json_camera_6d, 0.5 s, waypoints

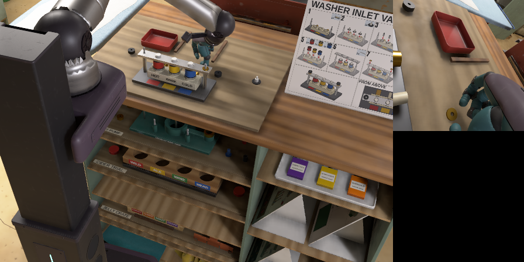R 13 -229 1633, -2 73 68, -38 -64 67, 15, tips 17 26 107, 17 68 108, 6 43 74, -10 40 66, -21 39 58. Base. Camera 1856, 3 -73 -68
{"arm": {"position": [0.013, -0.229, 1.633], "rotation": [-0.925, 0.245, -0.292, -0.380, -0.638, 0.669], "gripper": 0.015, "thumb": [0.017, 0.026, 0.107], "index": [0.017, 0.068, 0.108], "middle": [0.006, 0.043, 0.074], "ring": [-0.010, 0.040, 0.066], "little": [-0.021, 0.039, 0.058]}, "base": [0.000, 0.000, 0.000]}

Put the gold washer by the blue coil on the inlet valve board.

{"arm": {"position": [0.026, -0.231, 1.494], "rotation": [-0.925, 0.240, -0.295, -0.379, -0.638, 0.670], "gripper": 0.015, "thumb": [0.017, 0.026, 0.107], "index": [0.017, 0.069, 0.108], "middle": [0.006, 0.043, 0.073], "ring": [-0.010, 0.040, 0.066], "little": [-0.022, 0.039, 0.059]}, "base": [0.000, 0.000, 0.000]}
